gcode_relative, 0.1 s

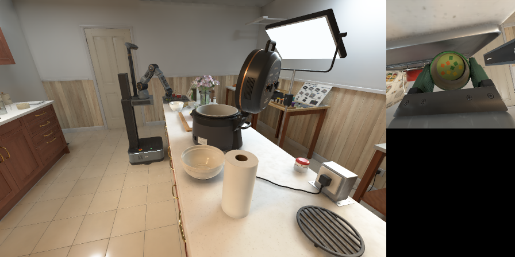R 382 -128 52, -3 74 -68, -100 -4 0, 71. Base. Camera 204 -2320 545, 21 89 -40, 97 -24 -1

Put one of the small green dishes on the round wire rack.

G91 G1 X0.0 Y0.5 Z0.4 A-2.9 B0.1 C0.1 S64.1
